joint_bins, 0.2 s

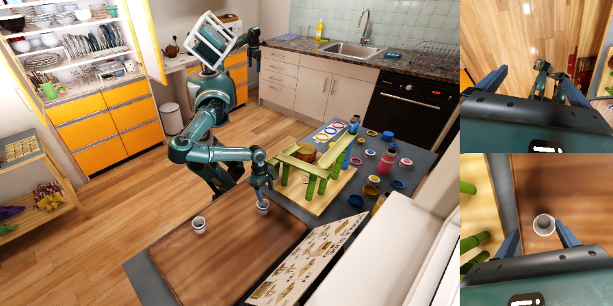R joints 86 115 -105 128 -113 66 -120, 261 -502 114, 19 -16 -97, -67 -74 -1, 73. L joints 150 79 -113 119 -63 115 -117, 302 359 388, 1 0 -100, 34 -94 1, 110. Torso joints 362. Base. Camera 131 -1189 896, -2 79 -62, 100 -3 -6

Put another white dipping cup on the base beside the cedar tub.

129 127 109 120 119 112 126 169 127 129 127 129 127 127 128 255 130 128 128 128
